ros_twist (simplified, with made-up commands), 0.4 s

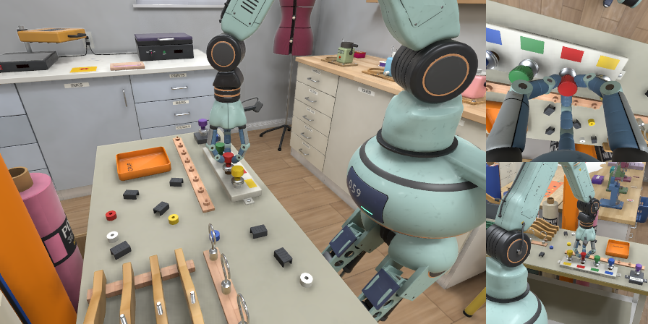R 375 -140 69, 1 0 -100, 19 98 0, 20, tips 0 -18 146, 15 11 147, -16 8 146. Base. Camera 507 478 412, -23 -84 -50, -96 26 1

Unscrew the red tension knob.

twist: {linear: {x: -0.001, y: -0.002, z: 0.000}, angular: {x: 0.00, y: 0.02, z: 2.08}}
gripper: {position: 0.006}
thumb: {thumb_x: 0.000, thumb_y: -0.028, thumb_z: 0.012}
index: {index_x: 0.037, index_y: 0.022, index_z: 0.024}
middle: {middle_x: -0.039, middle_y: 0.011, middle_z: 0.022}
cmd_vel: {linear: {x: 0.000, y: 0.000}, angular: {z: 0.000}}
